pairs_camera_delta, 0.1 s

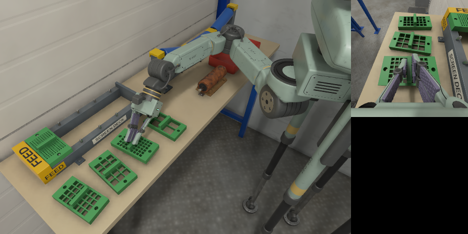R -141 71 800, -38 92 2, -86 -37 36, 11. Base. Camera 682, 1 -71 -71

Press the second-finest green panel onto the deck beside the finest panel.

position x=-17 y=-30 z=-25 rotation rx=+0.0 ry=+0.4 rz=+0.4 grip=-11 | base forward=+0 left=+0 turn_left=+0.0
